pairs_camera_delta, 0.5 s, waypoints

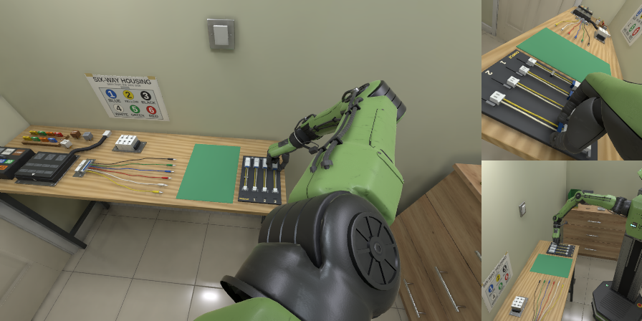R 140 33 824, -3 75 66, -99 -10 7, 9, tips 15 30 125, 15 64 126, 6 43 73, -10 40 66. Head -55 48. Camera 1460, 0 -67 -74

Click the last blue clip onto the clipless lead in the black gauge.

position x=-2 y=+4 z=-8 rotation rx=-2.3 ry=-1.5 rz=-0.2 grip=+1 thumb thumb_x=+0 thumb_y=+0 thumb_z=+0 index index_x=+0 index_y=+0 index_z=+0 middle middle_x=+0 middle_y=+0 middle_z=+0 ring ring_x=+0 ring_y=+0 ring_z=+0
